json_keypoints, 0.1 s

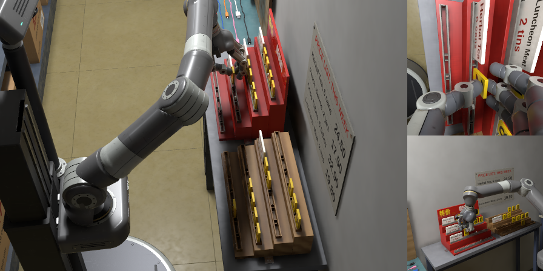R 527 410 121, 31 -1 -95, 95 -4 31, 1, tips 0 0 170, 30 31 178, 0 24 181, -30 31 178. Camera 291 -1091 1448, 7 68 -73, 99 -12 -2
{"arm": {"points": [490.2, 411.0, 235.3, 517.4, 410.1, 118.0, 537.3, 409.3, 124.5], "thumb": [0.0, -0.1, 170.3], "index": [30.3, 30.7, 178.0], "middle": [0.0, 24.1, 180.7], "ring": [-30.3, 30.7, 178.0]}}

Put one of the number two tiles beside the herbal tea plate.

{"arm": {"points": [489.7, 411.6, 234.5, 517.9, 410.7, 117.4, 537.1, 409.9, 123.8], "thumb": [0.0, 0.9, 170.0], "index": [30.3, 30.9, 178.0], "middle": [0.0, 21.1, 179.4], "ring": [-30.3, 30.9, 178.0]}}
